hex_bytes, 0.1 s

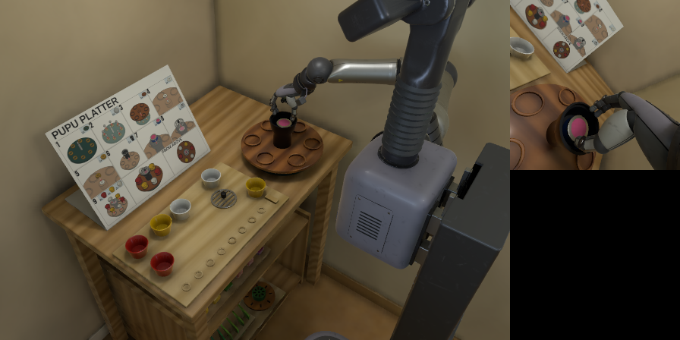R 86 815 1120, 0 100 0, -80 0 60, 46, tips 13 10 104, 20 68 105, 5 69 106, -8 34 53. Base. Camera 975, 0 68 73, 100 0 0

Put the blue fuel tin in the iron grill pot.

8008008008008008006BB800800800800800800800800800800800800800800800
